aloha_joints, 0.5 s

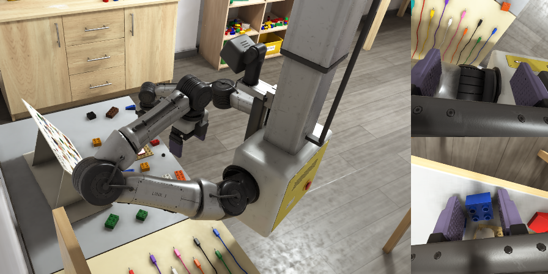R joints 82 10 -96 46 89 -79 119, 686 -110 24, 0 0 -100, -99 -11 0, 46. L joints 127 54 -63 136 149 -108 98, 199 222 427, 1 1 -100, 1 -100 -1, 94. Torso joints 201. Base. Camera -317 916 1182, 42 -64 -64, -77 -62 11
[2.224, 0.945, -1.099, 2.374, 2.605, -1.887, 1.713, 1.00, 1.423, 0.182, -1.674, 0.801, 1.555, -1.378, 2.085, 0.49, 0.201, 0.000, 0.000, 0.000]

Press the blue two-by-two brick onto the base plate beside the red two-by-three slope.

[2.224, 0.946, -1.099, 2.374, 2.606, -1.887, 1.713, 1.00, 1.416, 0.180, -1.673, 0.795, 1.552, -1.373, 2.083, 0.00, 0.201, 0.000, 0.000, 0.000]
